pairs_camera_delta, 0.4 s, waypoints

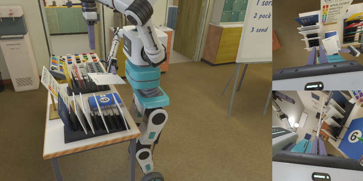R -152 -112 1303, 21 48 -85, -28 86 42, 4. L -221 -223 950, -3 88 48, -35 -46 82, 14. Base. Camera 1540, 3 -87 -49

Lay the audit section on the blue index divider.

R: position x=-9 y=+70 z=+65 rotation rx=+0.6 ry=+17.3 rz=-4.5 grip=-4 | L: position x=+0 y=+0 z=+0 rotation rx=-0.1 ry=+0.1 rz=+0.0 | base forward=+0 left=+0 turn_left=+0.0
